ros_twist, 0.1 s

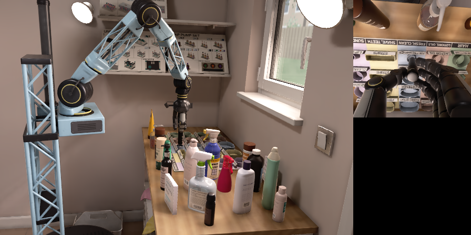R 646 56 149, 1 3 -100, 24 97 3, 25, tips 0 -24 176, 30 17 176, 0 24 179, -30 17 176. Camera -28 -1454 644, 38 89 -25, 92 -38 4

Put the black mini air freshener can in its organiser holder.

twist: {linear: {x: -0.002, y: -0.004, z: -0.025}, angular: {x: -0.04, y: 0.02, z: 0.00}}
gripper: {position: 0.010}
thumb: {thumb_x: 0.000, thumb_y: 0.000, thumb_z: 0.000}
index: {index_x: 0.000, index_y: 0.000, index_z: 0.000}
middle: {middle_x: 0.000, middle_y: 0.000, middle_z: 0.000}
ring: {ring_x: 0.000, ring_y: 0.000, ring_z: 0.000}
